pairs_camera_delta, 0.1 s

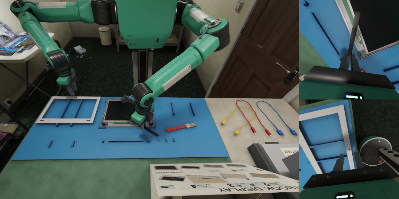R -446 -50 787, -4 69 72, -3 -72 69, 34. L -32 127 655, -4 69 72, 56 -58 59, 12. Base. Camera 640, 5 -69 -72

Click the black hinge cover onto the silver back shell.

R: position x=+0 y=+0 z=+0 | L: position x=-32 y=-9 z=+6 rotation rx=+0.8 ry=-11.6 rz=-12.4 grip=-12 | base forward=+0 left=+0 turn_left=+0.0
